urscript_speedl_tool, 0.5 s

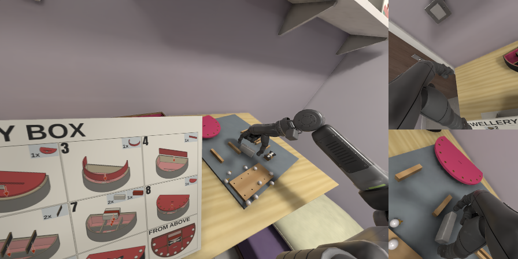R 309 341 401, 0 100 0, -73 0 68, 50, tips 15 2 124, 15 91 126, 6 44 74, -10 40 66, -21 39 59. L -283 -18 138, 0 100 0, 60 0 -80, 96, tips 15 12 123, 23 -106 124, 6 -106 125, -10 -40 66, -21 -39 60. Base. Head -38 22. Camera 387, 12 59 80, 98 -20 0

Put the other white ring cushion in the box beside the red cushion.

speedl(in_tool([0.000, 0.000, 0.005, 0.00, 0.00, 0.00]), a=5) # right
rq_move(138) # right
set_thumb([0.000, 0.010, 0.000]) # right
set_index([0.000, -0.006, 0.000]) # right
set_middle([0.000, 0.000, 0.000]) # right
set_ring([0.000, 0.000, 0.000]) # right
set_little([0.000, 0.000, 0.000]) # right
speedl(in_tool([0.000, 0.000, 0.000, 0.00, 0.00, 0.00]), a=5) # left
rq_move(0) # left
set_thumb([0.000, 0.000, 0.000]) # left
set_index([0.000, 0.000, 0.000]) # left
set_middle([0.000, 0.000, 0.000]) # left
set_ring([0.000, 0.000, 0.000]) # left
set_little([0.000, 0.000, 0.000]) # left
set_base([0.000, 0.000, 0.000])
set_head([0.00, 0.00])
